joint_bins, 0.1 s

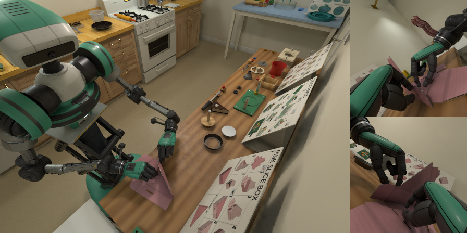R joints -13 14 -18 120 -24 -22 36, 480 -104 900, 67 17 -72, 72 9 69, 0, tips 14 38 124, 16 57 126, 6 43 75, -10 40 66, -21 39 60. L joints 28 17 -28 87 94 -59 -73, 491 -38 928, 15 -63 -77, -7 77 -64, 0, tips 15 -37 124, 15 -60 126, 6 -44 74, -10 -40 66, -22 -39 59. Torso joints 303. Base. Camera 712 -393 1658, -27 64 -72, 93 36 -2

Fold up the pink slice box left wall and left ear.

128 128 128 128 128 128 128 52 128 128 128 128 128 128 128 128 128 128 128 128 128 128 128 124 129 127 134 123 134 136 2 128 128 128 128 128 128 128 128 128 128 128 128 128 128 128 128 128 128 128
